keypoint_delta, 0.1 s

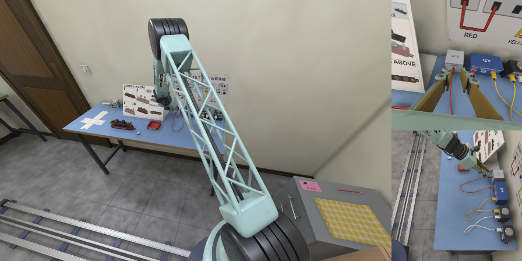R -188 675 1085, 14 73 67, 98 0 -20, 27. Base. Camera 789, 0 65 76, 100 0 0

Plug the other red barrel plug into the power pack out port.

R519480463463502507541502489 B500500500
